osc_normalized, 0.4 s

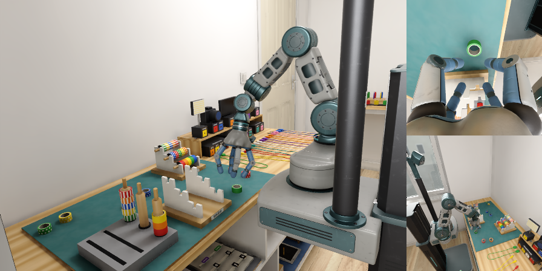R 370 -34 880, 4 34 -94, -62 74 24, 66, tips 0 -43 158, 43 0 158, 0 42 157, -42 0 157. Base. Camera -181 799 1294, 61 -75 -26, -78 -62 -7

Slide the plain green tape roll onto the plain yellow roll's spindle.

[-0.005, 0.001, -0.270, 0.000, 0.000, 0.000, 0.12, 0.000, -0.006, 0.000, 0.007, 0.000, 0.000, 0.000, 0.008, 0.000, -0.008, 0.000, 0.000, 0.000, 0.000, 0.000]
